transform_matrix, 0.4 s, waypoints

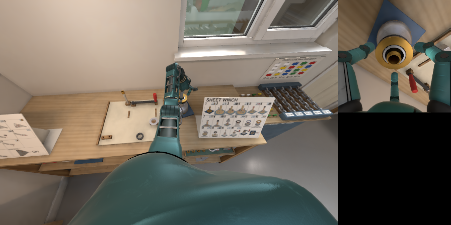R 592 -294 164, 0 0 -100, -3 100 0, 92, tips 0 -54 152, 47 27 152, -47 27 152. Base. Camera 97 -24 768, 53 -19 -83, -33 -94 0
matrix: -1.000 -0.029 -0.001 0.592 -0.029 1.000 0.001 -0.294 0.001 0.001 -1.000 0.164; gripper: 0.092; thumb: 0.000 -0.054 0.152; index: 0.047 0.027 0.152; middle: -0.047 0.027 0.152
base: 0.000 0.000 0.000

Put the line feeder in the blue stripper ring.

matrix: -1.000 -0.025 0.004 0.592 -0.025 1.000 -0.001 -0.294 -0.004 -0.001 -1.000 0.188; gripper: 0.093; index: 0.047 0.028 0.152; middle: -0.047 0.028 0.152
